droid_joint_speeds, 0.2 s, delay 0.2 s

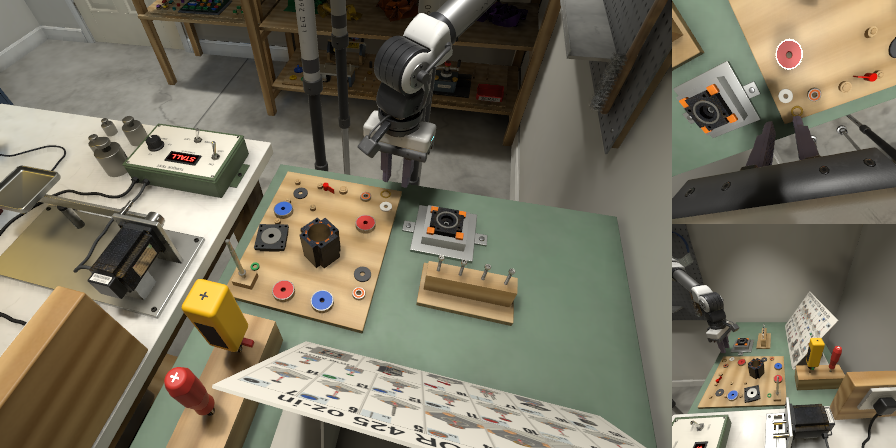R joints -90 109 102 129 83 69 -27, 566 175 76, -1 1 -100, -16 -99 -1, 26. Torso joints 636. Base. Camera 1103 255 612, -58 -23 -78, -29 96 -7

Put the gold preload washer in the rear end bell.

[0.04, -0.05, 0.11, 0.04, 0.14, -0.06, -0.16, 0.76, 0.000, 0.000, 0.000, 0.00]
